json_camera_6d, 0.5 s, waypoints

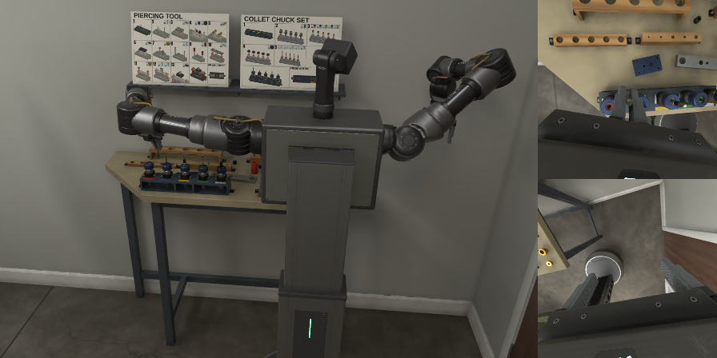R 640 -155 1924, -1 89 46, 100 6 -8, 110. L -468 -139 2091, 13 62 77, 94 17 -30, 7. Base. Camera 1032, 1 -89 -46
{"right": {"position": [0.640, -0.155, 1.924], "rotation": [0.097, -0.459, 0.883, 0.995, 0.058, -0.079], "gripper": 0.110}, "left": {"position": [-0.468, -0.139, 2.091], "rotation": [0.319, -0.766, 0.558, 0.938, 0.172, -0.299], "gripper": 0.007}, "base": [0.000, 0.000, 0.000]}

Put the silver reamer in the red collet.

{"right": {"position": [0.640, -0.155, 1.924], "rotation": [0.097, -0.459, 0.883, 0.995, 0.057, -0.079], "gripper": 0.110}, "left": {"position": [-0.507, -0.125, 2.070], "rotation": [0.319, -0.763, 0.562, 0.939, 0.173, -0.298], "gripper": 0.000}, "base": [0.000, 0.000, 0.000]}
